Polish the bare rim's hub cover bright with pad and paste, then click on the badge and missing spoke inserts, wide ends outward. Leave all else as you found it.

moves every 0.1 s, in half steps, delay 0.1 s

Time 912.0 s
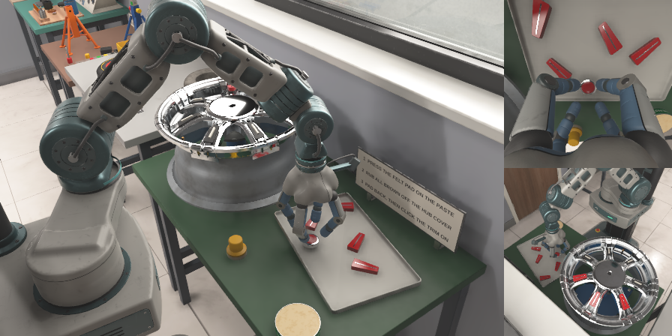C536 R519673437500600500456500410045t500468657i532500658m500532657r468500658e466559430

R500516500
R502532499
R502536499
R500532500
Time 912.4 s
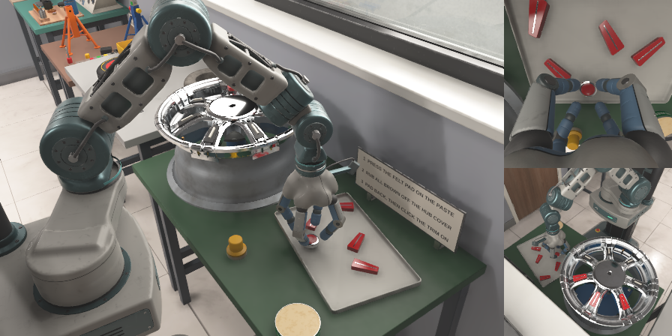C536 R519677437500600500456500410045t500468657i532500658m500532657r468500658e468561430

R500526500
R500520500
R499510498
hold
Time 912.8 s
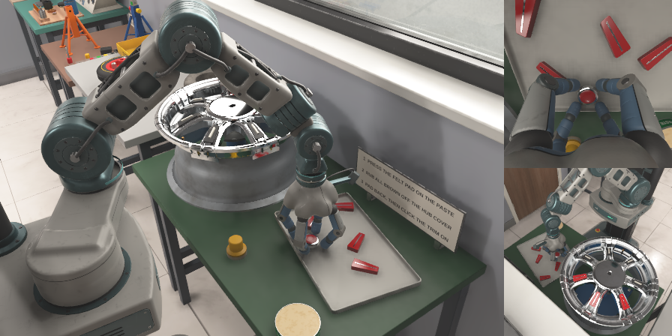C536 R519682437500600500456500410045t500468657i532500658m500532657r468500658e470563431

hold
hold
Rt500510501i494500500m500490501r505500500
hold
Rt500505500i494500500m500496500r505500500
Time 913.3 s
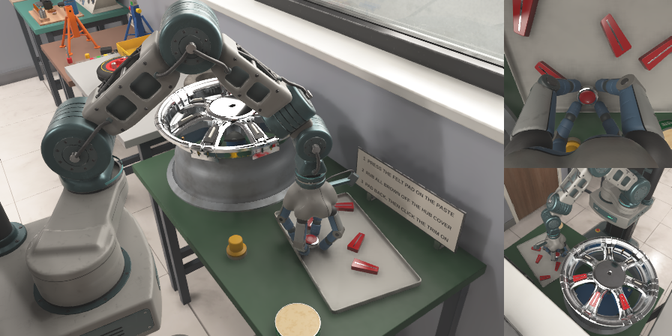C536 R519682437500600500456500410034t500474658i528500658m500527658r471500658e470564431

Ri494500500r506500500
R500502500i499500500r505500500
Rt500505498i496500498m500493498r503500498
Rt500509497i491500496m500488496r507500496
Ri489500495m500488496r508500496
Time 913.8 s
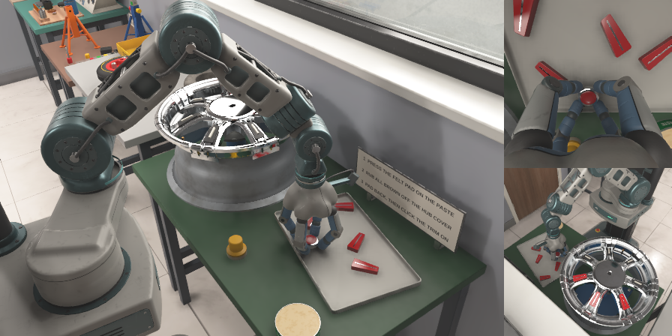C536 R519682437500600500456500410034t500474658i527500658m500528658r474500658e470564431

R500488500i490500496
R500464500
R499442503502498499500
R497430506502494496500
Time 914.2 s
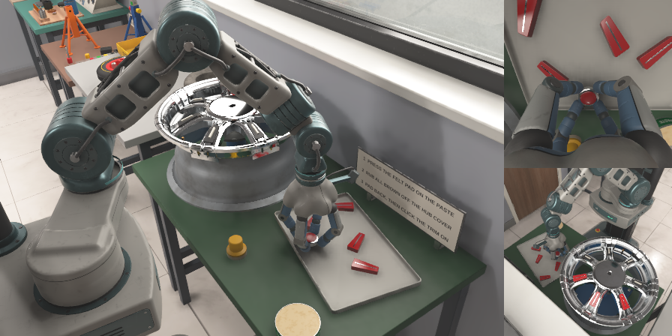C536 R519677437501600500456500410032t500475658i526500658m500527658r474500657e467560430

R493416511506488494500
R487396517508482490500
R483384522507480489500t500508497i489500495m500488495r509500496
R478382527507478489500t500509497i488500495m500486495r511500496
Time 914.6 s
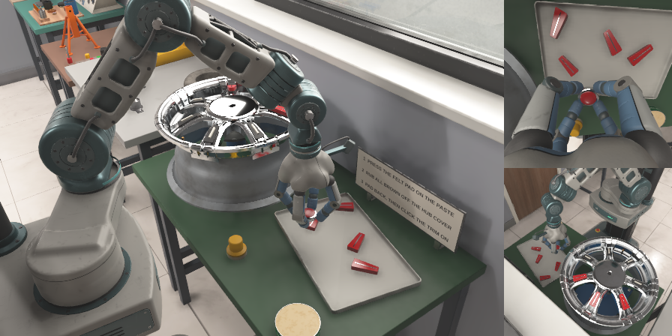C536 R517661439505600504463506407032t500475658i526500658m500527658r474500657e458552429

R474384534507476491500t500510496i487500494m500485494r512500495
R470388541505476493500
R465396555503474494500
R459406568501474495500
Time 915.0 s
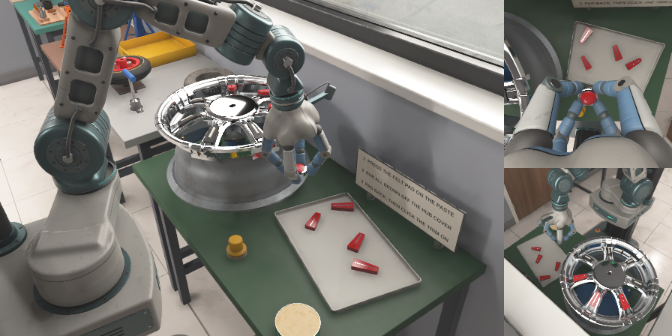C536 R512637446512599510480512403032t500475658i526500657m500526658r474500657e440542428

R452424581499476498500
R448444593497478502500
R444466602496480505500
R443484608494482506500e490510534
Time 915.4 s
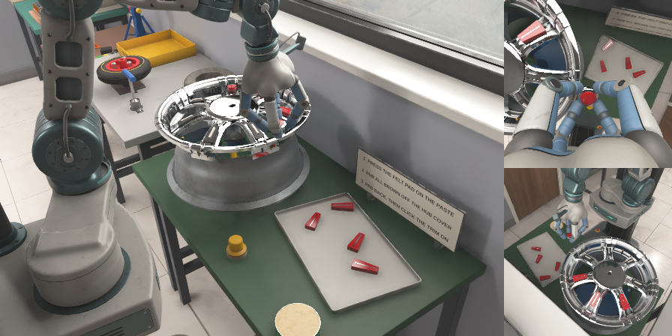C536 R501619465512599511499512401032t500475658i526500657m500526658r474500657e428539431

R441498609492484507500t500508497i489500496m500487495r510500496e497516543
R439508610491486508500t500507497i491500496m500489496r508500497e506518550
R443514605491488508500e511522554
R446516601491488508500t500508497i489500496m500488495r509500496
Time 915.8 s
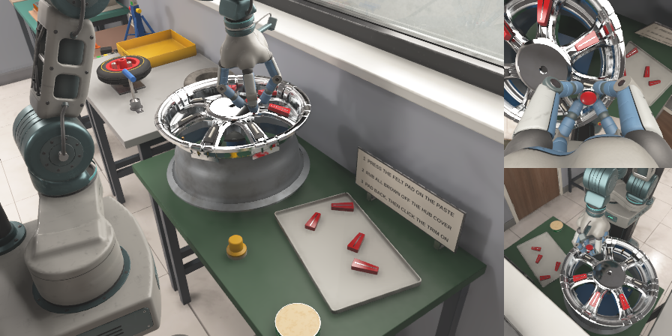C536 R490619485506600507509506401032t500475658i526500657m500527658r474500657e428542438

R450516589492490507500t500507498i491500497m500489496r508500497
R463516571494492506500
R477510544496496505500t500508497i489500495m500488495r509500496
R489504520i490500496m500488496
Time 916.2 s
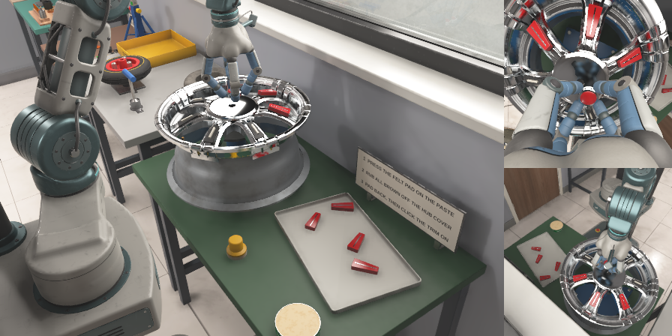C536 R479622503501600500516500401032t500475658i526500658m500527658r474500657e431547450

Rt500507497m500489496r508500497
hold
hold
R502508499
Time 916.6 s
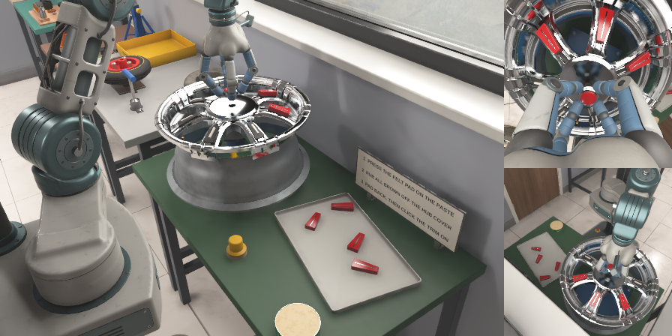C536 R478623506500600500516500401032t500475658i526500658m500527658r474500657e432548451

R501518502
R501526502
R501528502
R500522500
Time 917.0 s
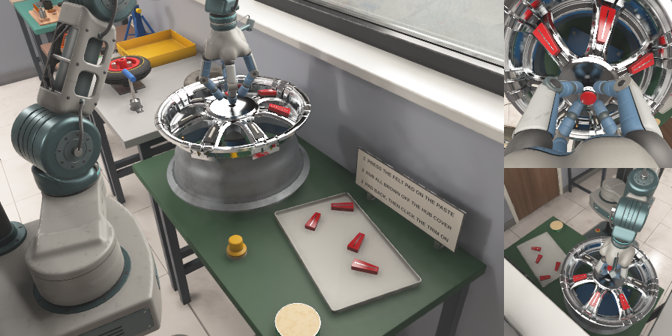C536 R478626506500600500517500401032t500475658i526500658m500527658r474500657e432549452

R500516500
R500510500
R500508500
R500506500
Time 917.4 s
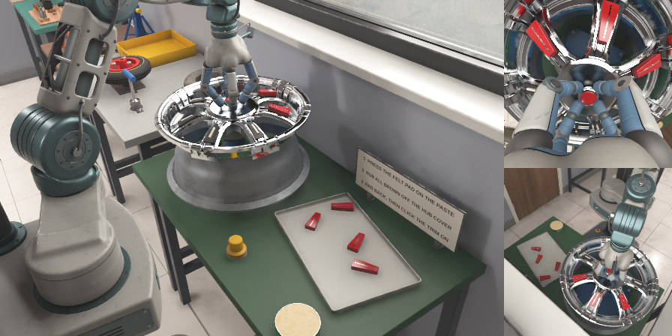C536 R478630506500600500516500401032t500475658i526500658m500527658r474500657e433549453

Rt500508497i489501495m501488495r509501496
Rt500509497i488501495m501487495r511501496
Rt500510496i487501494m501485494r512501495
Ri487501494r512501495
R500496500i487501494r512501495
R500480500i487501494r512501495
R500464500t500508497i489501496m501487495r510501496
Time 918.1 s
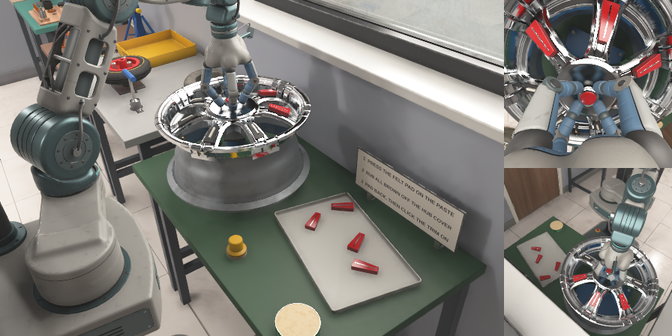C536 R478629506500600500516500401032t500475658i526500657m500526658r474500657e433549453

R499462498i489501496r510501496
R500474500i489501496m501487495r510501496
R500488500t500507498i490501496m501489496r508501497
R500496500i490501496m501489496r508501497
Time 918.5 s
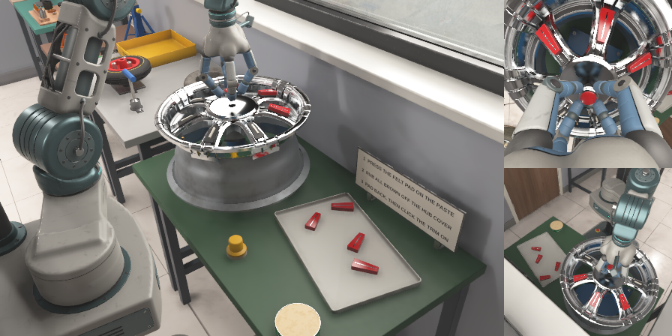C536 R478623506500600500517500401032t500475658i526500658m500526658r474500657e432548451

Ri490501496m501489496r508501497
Rt500507497i490501496m501489496r508501497
hold
R500508500
R500518500
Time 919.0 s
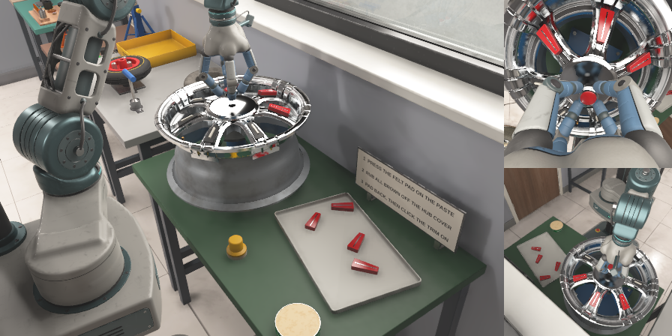C536 R478623506500600500517500401032t500475658i526500658m500527658r474500657e432548452

R500526500
R500528500
R500522500
R502514499
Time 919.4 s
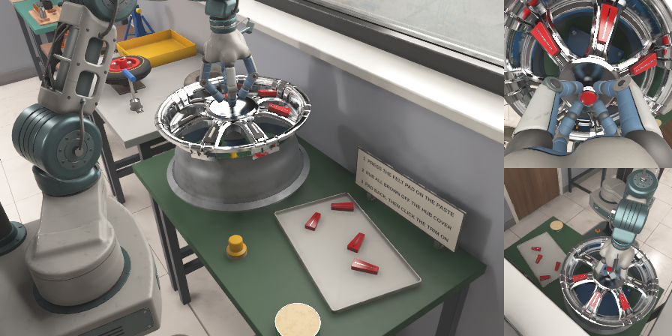C536 R478628506500600500517500401032t500475658i526500658m500527658r474500657e432549452

R502510499
R500510500
hold
R500506500i490501495r509501496
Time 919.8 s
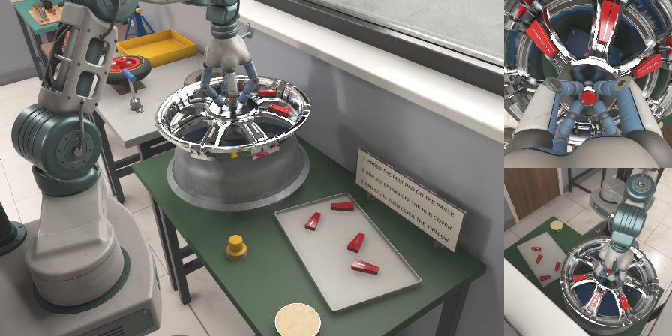C536 R478630506500600500516500401032t500475658i526500658m500527658r474500657e433549453

Rt500508497i488501495m501487495r510501496
Rt500509497i487501495m501486495r512501495
Ri487501494m501485494r512501494
R500496500i487501494m501485494r512501495
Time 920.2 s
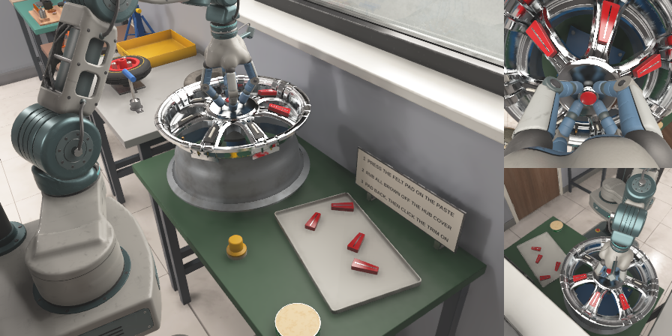C536 R478630506500600500516500401032t500475658i526500657m500527658r474500657e433549453

R500480500i487501494m501485494r512501495
R500466500t500508497i489501495m501487495r510501496
R499462498t500507497i491501496m501489496r508501497
R500472500i490501496m501489496r508501497
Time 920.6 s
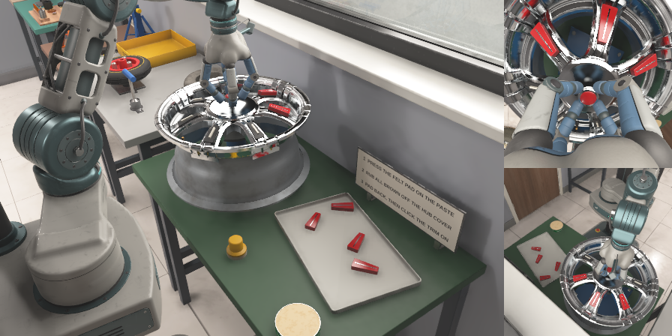C536 R478625506500600500517500401032t500475658i526500657m500526658r474500657e432548452

Ri490501496m501489496r508501497e496504500
Ri490501497m501489496r508501497
R497500499i490501497m501489496r508501497
Ri490501496m501489496r508501497
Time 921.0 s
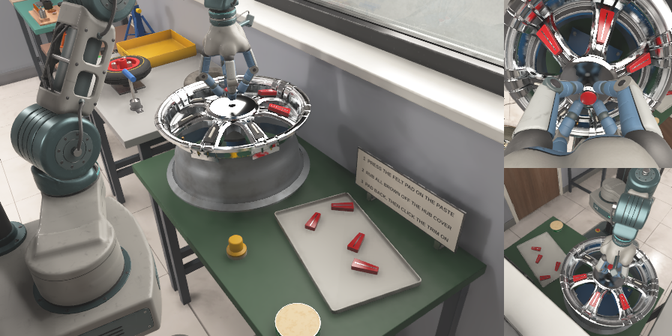C536 R478623506500600500517500401032t500475658i526500657m500527658r474500657e432549452

R500500500i490501496m501489496r508501497
R500508500i490501496m501488496r508501497
R502518499i490501496m501488496r508501497
R502526499i490501496m501488496r508501497
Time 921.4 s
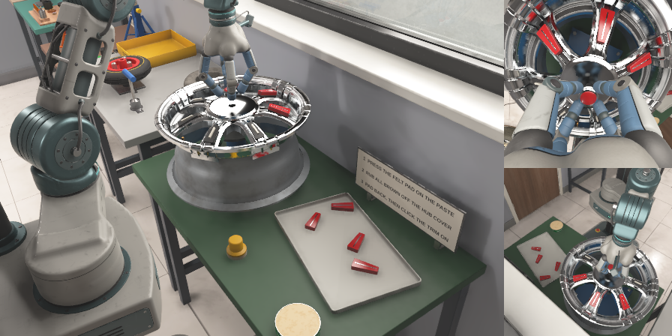C536 R478624506500600500516500401032t500475658i526500658m500527658r474500657e432549452

R500528500i490501496m501488496r508501497
R500522500i490501496m501488495r508501497
R500514500i490501496m501488495r508501497
R502510499i490501496m501488495r508501497
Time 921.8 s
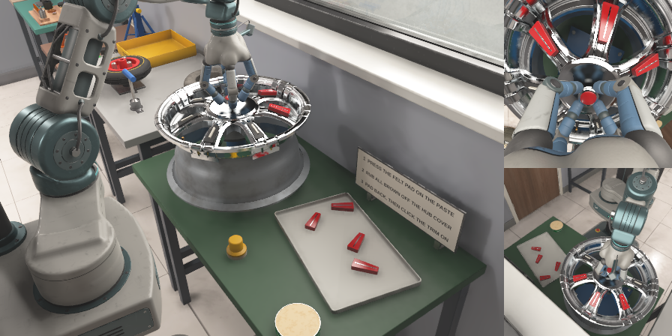C536 R478629506500600500517500401032t500475658i526500658m500527658r474500657e432550453

R500510500i490501496m501489495r508501497
Ri490501496m501489496r508501497
R500506500i489501495m501488495r510501496
Rt500508497i488501494m501487494r511501495
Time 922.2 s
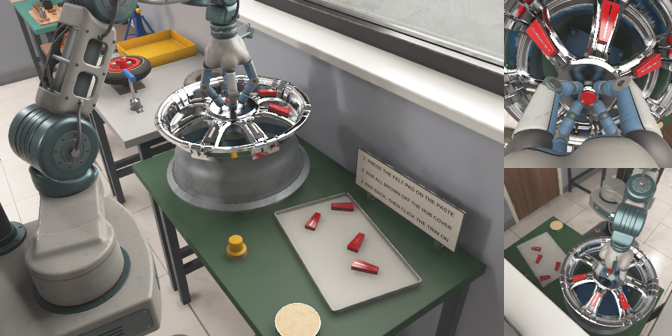C536 R478630506500600500516500401032t500475658i526500658m500526658r474500657e432550453

Rt500509497i486502494m501485494r512502495
Ri487502494m501485494r512502495
Rt500504499i493501498m501493498r506501498
Rt500499500i500500501m500500501r499500500
Rt500498500i502500500m500502500r498500500
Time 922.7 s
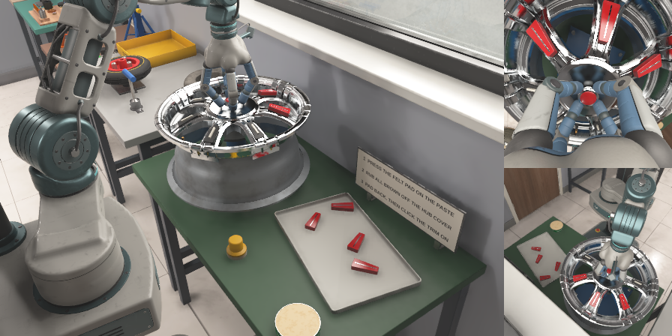C536 R478630506500600500517500401032t500475658i526500658m500527658r474500657e432550453

Rt500496500i504500500m500505500r496500500
Rt500490500i509500500m500510500r491500500
Rt500489500i510500500m500510500
Rt500489500i510500500m500510500r495500500
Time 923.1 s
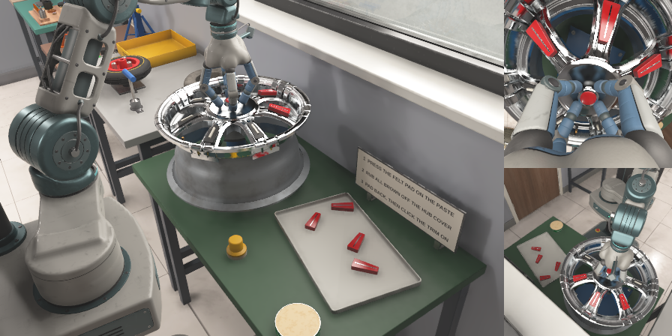C536 R478630506500600500517500401043t500469657i530500658m500531657r468500657e432550453

Ri508500500m500507500
Rt500496500m500505500
Rt500501500i498500500m500498500r501500500
Rt500506499i491500498m500491498r506500498
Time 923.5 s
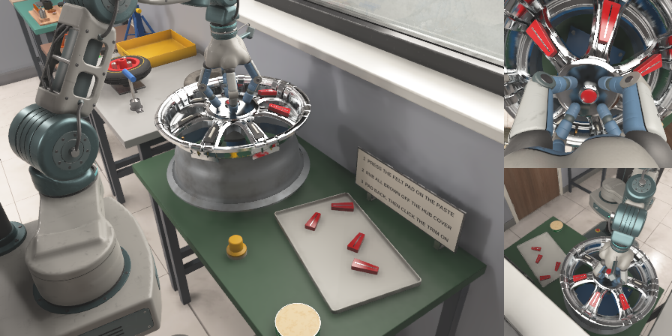C536 R478630506500600500517500401057t500462657i538500657m500538657r466500657e432550453

Rt500509498i486500497m500486497r511500497
Ri487500496m500488496r511500496
Rt500506498i491500497m500491497
R500492500t500495502i508500503m500508503r491500503
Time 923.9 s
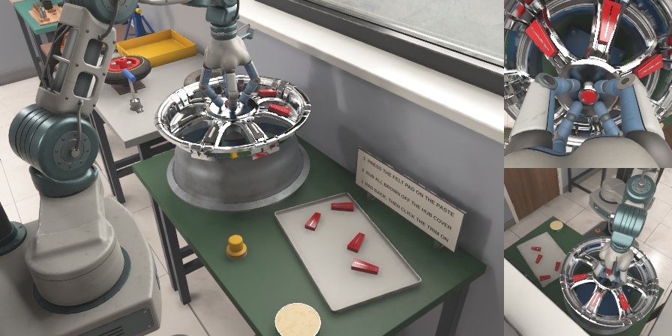C536 R478631506500600500517500401039t500469655i527500655m500527655r474500655e432550453

R500482500t500493503i510500503m500510504r489500504
R502480499t500494502i511500503m500510503
R501484497t500499501i504500501m500504501r496500501
R499490498
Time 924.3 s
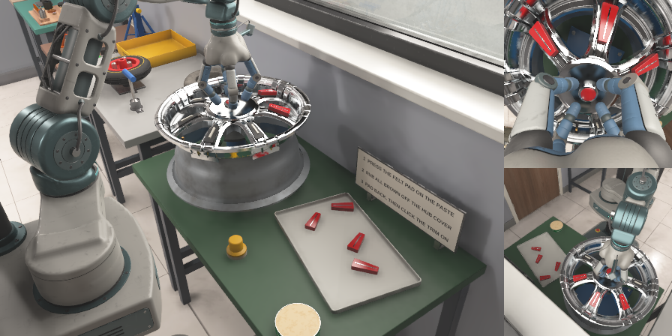C536 R478628506500600500516500401051t500465658i535500657m500535658r466500658e432549452

Ri498500500m500499500
hold
hold
Rt500513500i488500500m500488500r512500500
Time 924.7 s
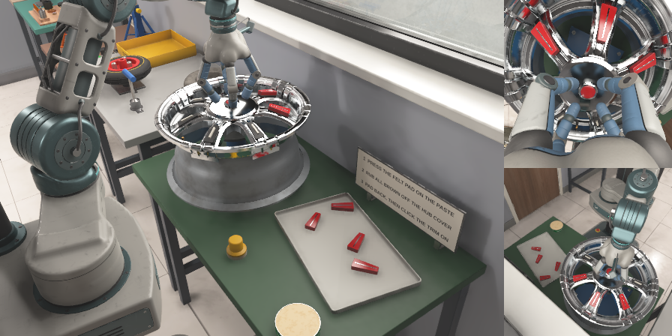C536 R478627506500600500517500401050t500465658i535500658m500535658r465500658e432549452

Ri487500500m500488500
Rt500514500i487500500m500487500r512500500
Ri489500500m500488500r512500500
Rt500506500i494500500m500494500r505500500
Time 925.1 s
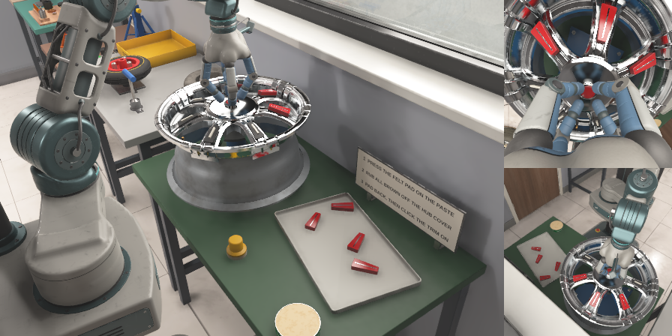C536 R478627506500600500517500401022t500480658i521500658m500521658r478500658e432549452

Ri495500500m500494500r506500500
Rt500504498i495500498m500496498r504500498
Rt500501500i498500500m500498500r503500500
R500502500
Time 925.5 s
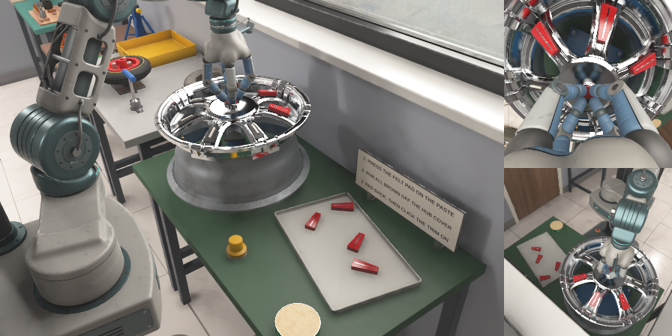C536 R478627506500600500517500401011t500485657i515500657m500516657r484500657e432549452

R500504500t500499500i501500500
R500508500
R500512500
R502516499
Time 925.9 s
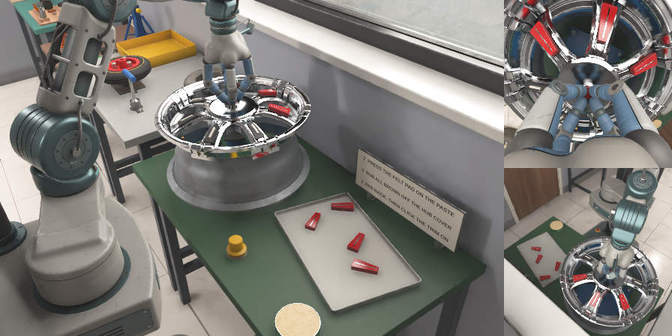C536 R478628506500600500517500401013t500484657i516500657m500516658r484500658e432549452

R500522500
R500528500t500500501i500500501
R500534500
R500536500
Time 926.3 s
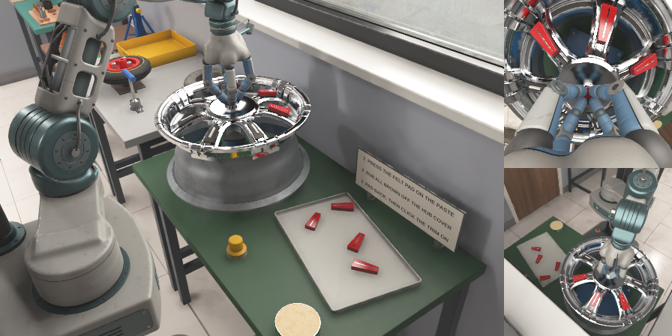C536 R478628506501600501517501401012t500484657i515500657m500516658r484500658e432549452

R500536500
Rm500499500
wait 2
R500510500t500486501i514500501m500513499r487500499
R502486499t500474500i528500500m500526498r473500498
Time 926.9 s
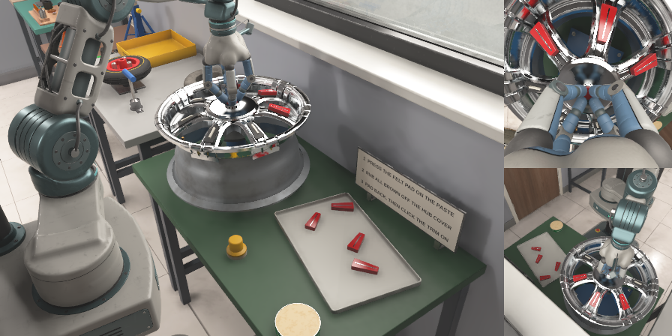C536 R478628506501600501517501401013t500484657i515500657m500516657r484500658e432549452

R508462493500496500500t500469500i532500500m500525499r476500499
R515444482503490498500t500487499i518500499m500513500r487500500
R537450460507480496500t500499500i503500500m500503501r497500501
R559460438509470492500t500505500i496500500r501500501
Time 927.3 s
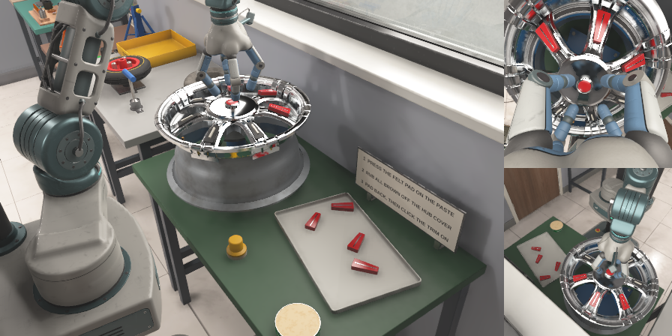C536 R480620504501600502522502402063t500457657i543500657m500539657r461500657e432547450

R574470420512460488500i495500500
R581480409511454487500t500502500i497500500m500499500e505484449
R585492404508452486500
R585502404506452487500
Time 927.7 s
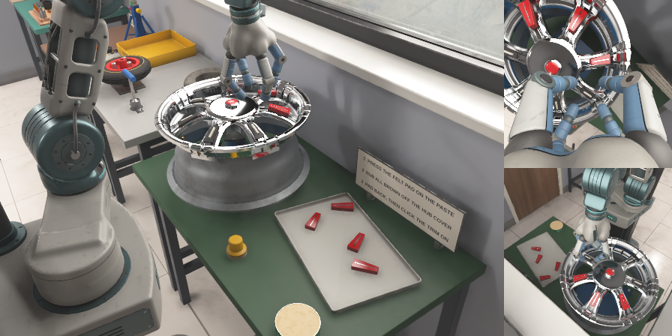C536 R498615484509599512553506416057t500462657i538500657m500538657r462500658e433542437

R586514406502452487500
R585526408500450488500
R579544414497450490500
R577560418493452492500
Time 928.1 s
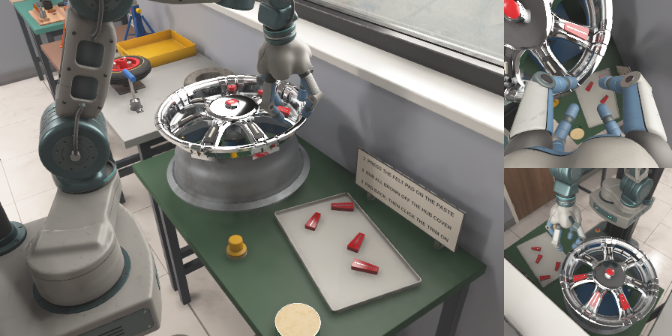C536 R516620465511598517580501440057t500462657i538500657m500538657r462500658e442542431

R570576426491452496500e568530490
R566586434489452497500
R560596440489454497500
R554602445488456500500
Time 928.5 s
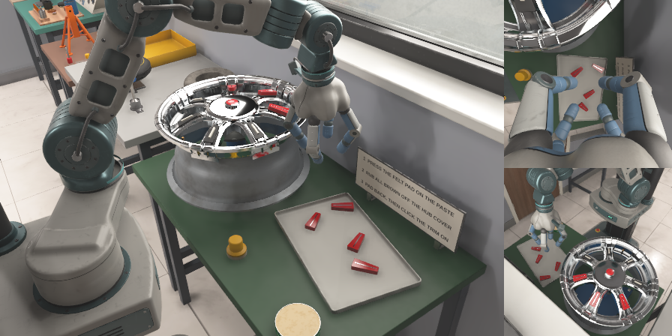C536 R528635452509599514594496467057t500462657i538500657m500538657r462500658e454547430

R549606453487458501500
R546608457485458502500
R541606460486460504500e572566504
R539600463487462505500
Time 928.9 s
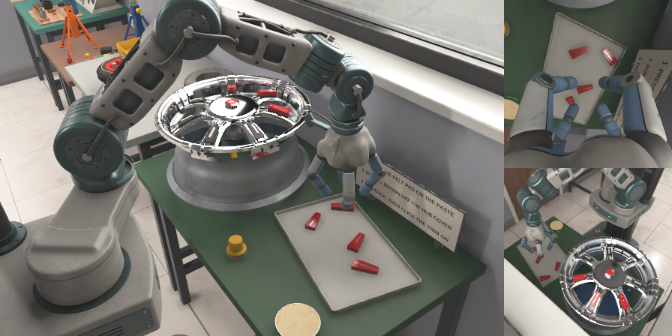C536 R540660441502600506600498501057t500462657i538500657m500538657r462500658e475561429

R529582471490470503500
R523560480491478501500
R510532489495488499500
hold
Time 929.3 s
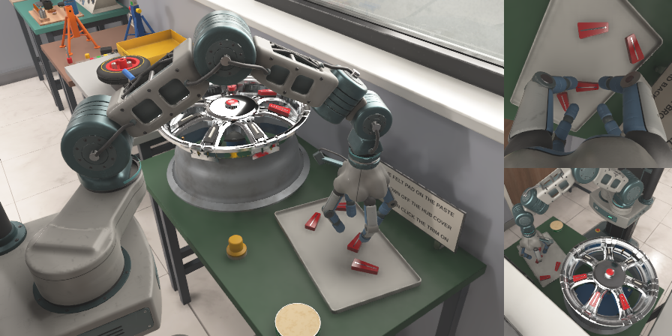C536 R544673436500600500598500518057t500462657i538500657m500538657r462500658e484569429

hold
R501498502500500500500
hold
R500500500
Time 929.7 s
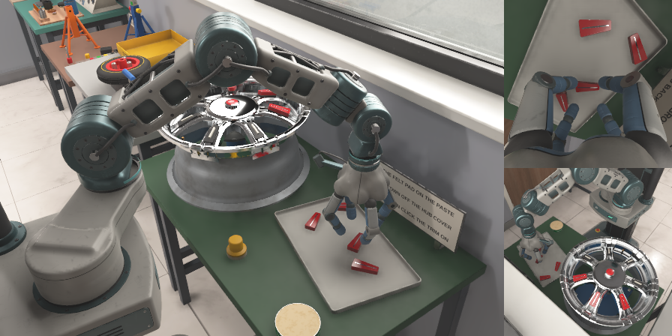C536 R544673436500600500598500518057t500462657i538500657m500538657r462500658e484569430

R500508500
R502524499
R502536499
R500536500
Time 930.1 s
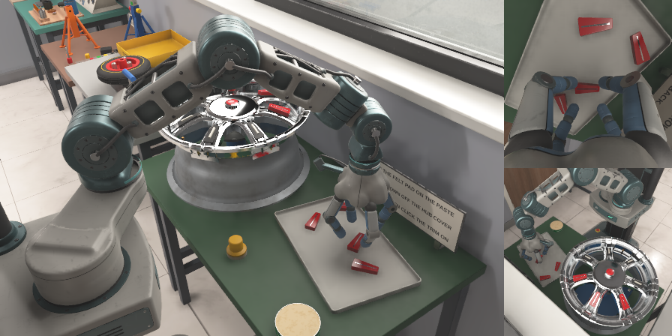C536 R544676436500600500598500518057t500462657i538500657m500538657r462500658e484571430

R500528500
R500522500
R502516499
hold
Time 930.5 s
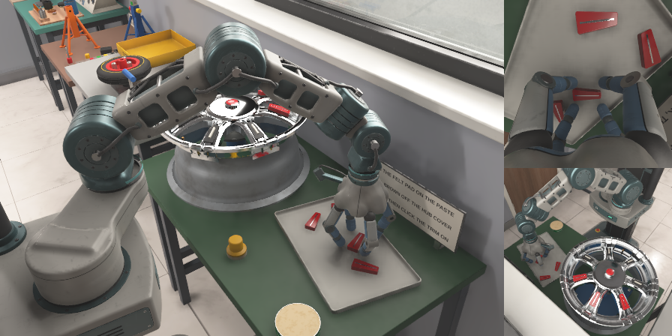C536 R545682436500600500598500518057t500462657i538500657m500538657r462500658e487574430

hold
Rt500505500i495500500m500495500r506500500
Rt500511500i489500500m500489500r512500500
Rt500512500i488500500m500489500r512500500
Rt500512500i488500500m500488500r513500499
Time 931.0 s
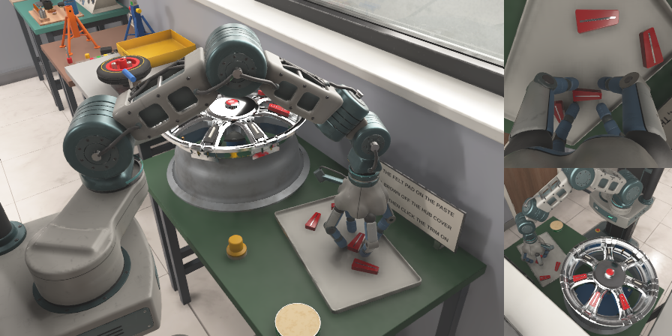C536 R545682435500600500598500518043t500469657i532500657m500532657r466500658e487574430

Rt500511500i488500500m500488500r514500499
Rt500500499i498500499m500498499r506500497
Rt500502497i497500497m500496497r510500495
Rt500506495i495500495m500492494r515500492
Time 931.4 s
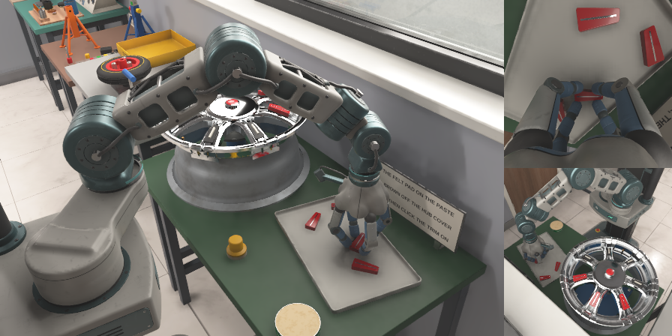C536 R545682435500600499598500518031t500474658i522500657m500525658r470500659e487574430

Rm500493496
Rr513500495e508492498
Ri496500498m500495498e514482496
Re520476495
